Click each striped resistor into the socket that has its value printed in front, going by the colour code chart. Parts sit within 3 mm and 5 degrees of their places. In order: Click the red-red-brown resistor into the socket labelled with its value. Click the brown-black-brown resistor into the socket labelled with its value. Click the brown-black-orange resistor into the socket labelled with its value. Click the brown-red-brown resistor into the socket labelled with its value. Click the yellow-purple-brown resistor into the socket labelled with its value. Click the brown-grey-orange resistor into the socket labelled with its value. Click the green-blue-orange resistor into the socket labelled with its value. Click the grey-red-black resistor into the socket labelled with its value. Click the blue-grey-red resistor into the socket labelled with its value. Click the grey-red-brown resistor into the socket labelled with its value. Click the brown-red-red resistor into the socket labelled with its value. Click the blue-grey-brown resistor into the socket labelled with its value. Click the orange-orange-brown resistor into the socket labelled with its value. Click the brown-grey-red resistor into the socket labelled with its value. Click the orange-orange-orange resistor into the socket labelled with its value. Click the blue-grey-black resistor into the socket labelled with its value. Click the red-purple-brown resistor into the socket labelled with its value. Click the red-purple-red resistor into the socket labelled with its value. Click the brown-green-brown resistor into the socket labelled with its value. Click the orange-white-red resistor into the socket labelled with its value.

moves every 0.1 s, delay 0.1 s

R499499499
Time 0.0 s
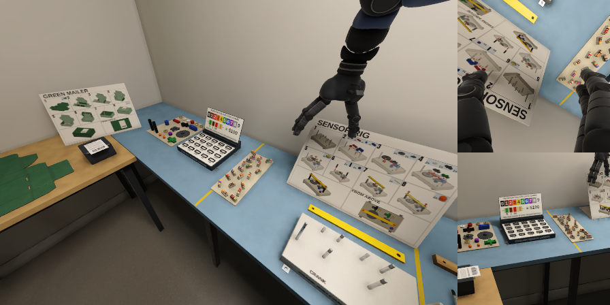C538 R584565369500600500401500516152t500408677i515590678m485590678e648460281

B500500506
B500500521
B500500539
B500500550
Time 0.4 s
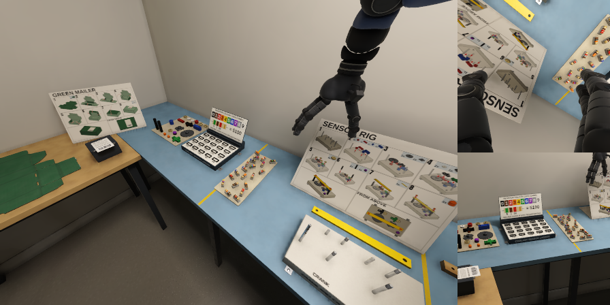C538 R584565369499600500401499516152t500408677i515590678m485590678e649460279

B500500550
B500500540
B500500523
hold
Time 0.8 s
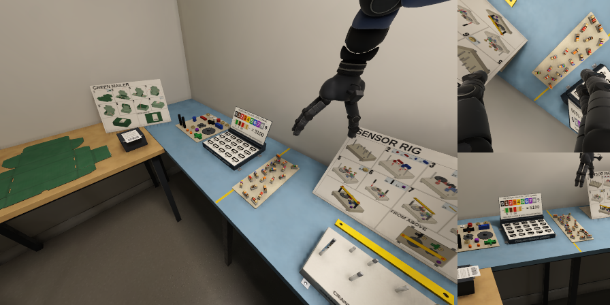C538 R584566369500600500401500516152t500408677i515590678m485590678e649460280

hold
hold
hold
hold
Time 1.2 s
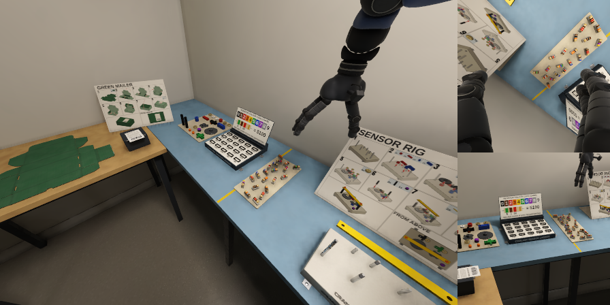C538 R584565369500600500401500516152t500408677i515590678m485590678e648460281

hold
hold
R493499501500497500500
R486501503500493500500
R475506506500487500500
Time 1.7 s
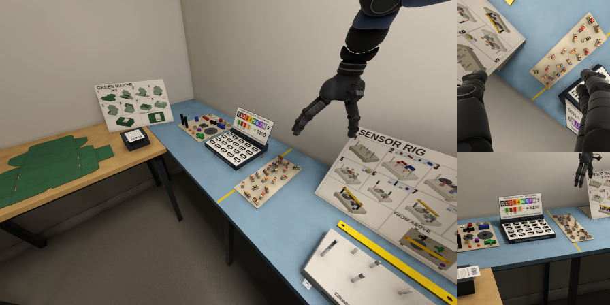C538 R583566369500600500401500515152t500408677i515590678m485590678e648460281

R466511508500481500500e482498522
R459516511500477500500e477498528
R455521512501475500500e475501532
R454526512501474500500e474504535
